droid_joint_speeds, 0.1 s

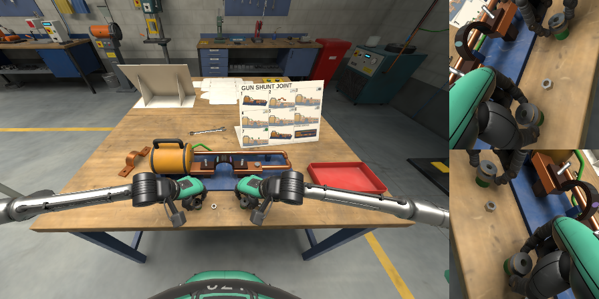R joints 54 58 -84 129 37 -51 36, 349 -70 21, -1 -1 -100, 71 70 -1, 20, tips 15 23 124, 15 70 125, 7 45 62, -10 43 56, -22 42 51. L joints 61 65 -92 131 38 -44 37, 345 97 21, -1 -1 -100, -71 70 0, 20, tips 15 -23 124, 15 -71 125, 6 -45 63, -10 -42 56, -22 -41 51. Torso joints 334. Base. Head 0 42. Camera 103 0 522, 71 0 -70, 0 -100 0

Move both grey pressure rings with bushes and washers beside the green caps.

[0.14, 0.05, 0.11, 0.14, 0.23, -0.16, -0.04, 0.70, 0.000, -0.054, 0.000, 0.000, 0.056, 0.000, 0.000, -0.010, 0.041, 0.003, -0.018, 0.028, 0.004, -0.021, 0.015, 0.13, 0.06, 0.10, 0.13, 0.24, -0.13, -0.07, 0.70, 0.000, 0.065, 0.000, 0.000, -0.066, 0.000, 0.000, 0.010, 0.041, 0.001, 0.012, 0.023, -0.004, 0.010, 0.020, 0.000, 0.000, 0.000, 0.00, 0.00, 0.00]
